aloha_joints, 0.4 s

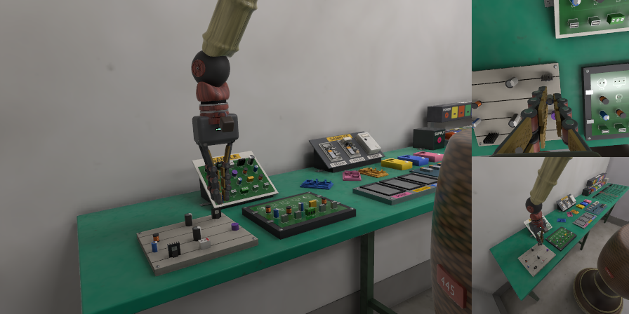R joints 32 27 36 82 1 34 31, 535 -316 882, 1 0 -100, -89 -45 -1, 9. Torso joints 287. Base. Camera 438 401 1111, 8 -98 -20, -100 -6 -7
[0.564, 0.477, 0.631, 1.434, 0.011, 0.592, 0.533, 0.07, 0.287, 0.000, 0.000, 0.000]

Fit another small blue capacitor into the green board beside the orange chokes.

[0.652, 0.398, 0.672, 1.533, -0.008, 0.537, -0.307, 0.06, 0.287, 0.000, 0.000, 0.000]
